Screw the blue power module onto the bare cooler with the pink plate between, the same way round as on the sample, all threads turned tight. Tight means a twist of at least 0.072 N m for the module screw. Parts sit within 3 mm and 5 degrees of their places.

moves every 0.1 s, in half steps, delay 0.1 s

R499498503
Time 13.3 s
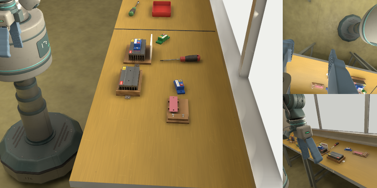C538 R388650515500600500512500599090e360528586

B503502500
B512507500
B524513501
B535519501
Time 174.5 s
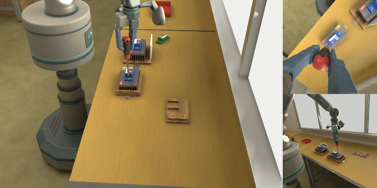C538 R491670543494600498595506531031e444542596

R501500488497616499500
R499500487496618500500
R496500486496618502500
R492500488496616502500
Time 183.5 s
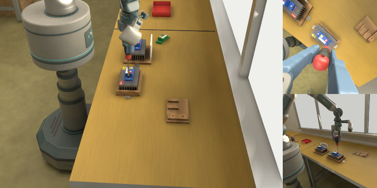C538 R491670538498600505534506406031e444545590

R498500505498488501500
R497494504
R496484502
R496474502
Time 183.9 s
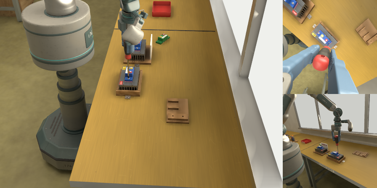C538 R491670538497600505539505408031e444545591

R497480504
hold
R499496503
hold
R498492501
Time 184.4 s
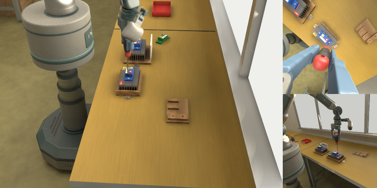C538 R491667538497600504539505408031e443544592

R498474501
R499452503501498502500
R503442512502490504500
R513450523504476503500
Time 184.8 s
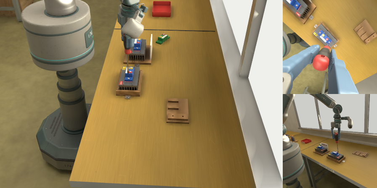C538 R491662538496600505540506408031e442542594

R528474536509456505500
R537498547512440507500
R542512551513434509500
R542514556514432507500
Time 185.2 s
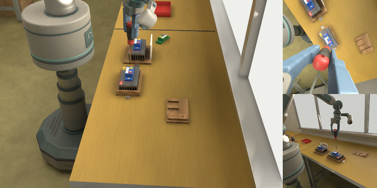C538 R497656545490599508565512425031e445542597

R542512556516432506500
R542510553518432505500
R542512553518432505500
R542514553518432505500
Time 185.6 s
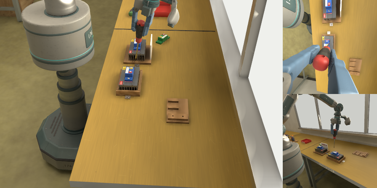C538 R506660556479597511592523469031e455547599

R543512555520432506500
R543512555520432506500
R545514554522434505500
R545514554522434505500
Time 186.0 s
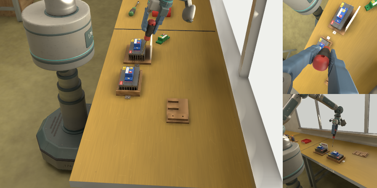C538 R516663568469594511593528523031e465553602

R545514554522434505500
R543512555522434505500
R544512557524434504500
R546514556525434506500
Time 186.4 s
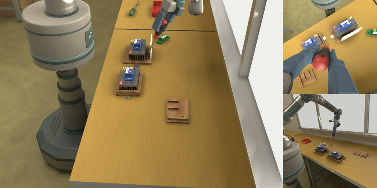C538 R527667579459591508568524569031e476561607

R549516557527434505500
R549522557527436505500
R542532557524442504500
R534546553520450504500
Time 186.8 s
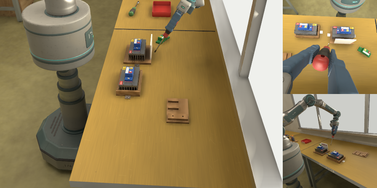C538 R537671591453588503525510596031e486572614

R518554538512468503500
R504554522505488502500
R497542512502498499500
R494526507
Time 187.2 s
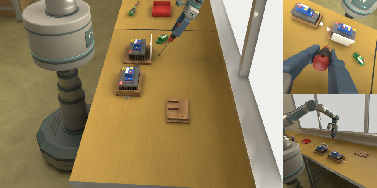C538 R542682600449586499499500600031e492582618

R495512504
hold
hold
hold
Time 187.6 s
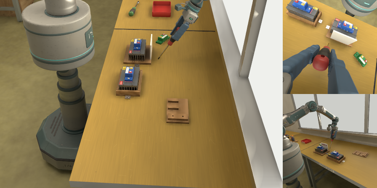C538 R542686601450587500499500600031e493583618

hold
hold
R497498499
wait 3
R496500502
R496506502
R498506501
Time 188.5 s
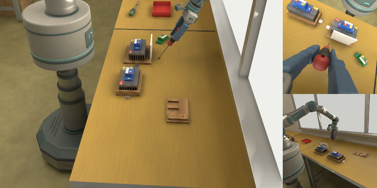C538 R542687600450587500499500600031e493583618

R500506500499500498500
R512508501499500494500
R523516502501500488500
R537526503500500482500
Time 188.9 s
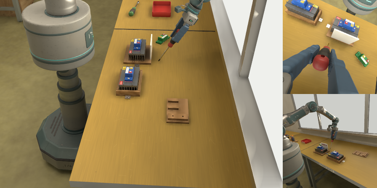C538 R543689600452587500500500600031e494584618

R546538503500500476500
R546548505500500471500
R545552506501500469500
R541556507501500469500
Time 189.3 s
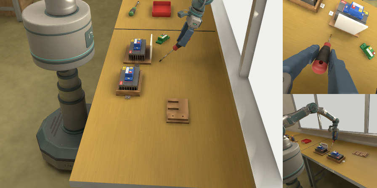C538 R552697601464593500499500600031e495587618

R538560506499500470500
R532560507500500471500
R526558508501500473500
R517552508500500476500
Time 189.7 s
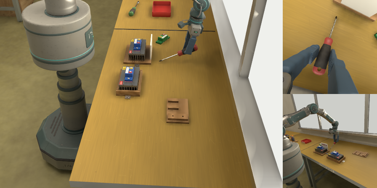C538 R561709602483599500499500600031e496589618

R511544506500500480500
R507532506501500484500
R504522505500500487500
hold
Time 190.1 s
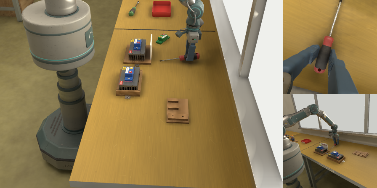C538 R564719603497600500499500600031e496591618

hold
R498498501
hold
hold
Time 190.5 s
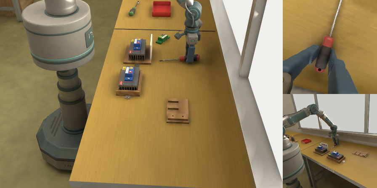C538 R564721603500600500499500600031e496590618

hold
R498498501499500498510
R498498501499500498505
hold
hold
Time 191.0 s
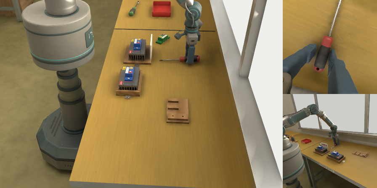C538 R564721603500600500499500600041e496590618

hold
hold
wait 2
R497494504500500500514
R499486507
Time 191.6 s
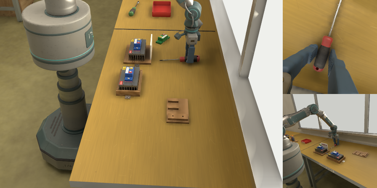C538 R564721603500600500499500600036e496590618

R499474507
R498460505
R496442502
R497422499
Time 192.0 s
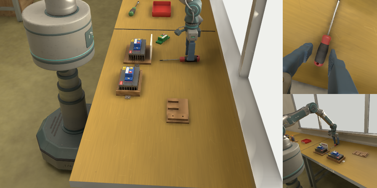C538 R564715604500600499499501600050e495586619

R498408496500500500540
R498402496
R496408497
R497422499
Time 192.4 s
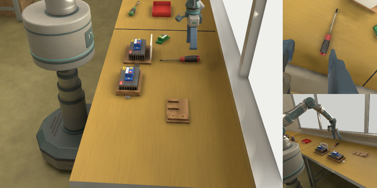C538 R564695604501600499499501600090e489575620

R497442499
R500458500
R498474501
R498488501
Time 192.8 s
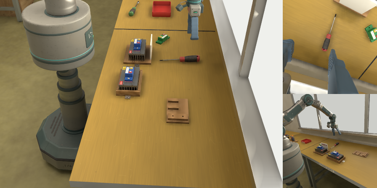C538 R564684603501600500499500600090e485568621

hold
R498498501
hold
hold
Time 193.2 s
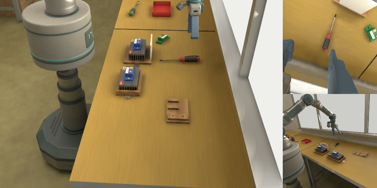C538 R564683603500600500499500600090e485567621

hold
hold
hold
hold
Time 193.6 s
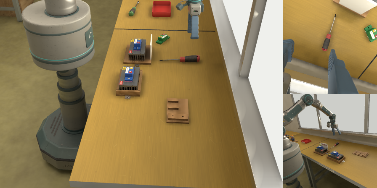C538 R564683603500600500499500600090e485567621

done
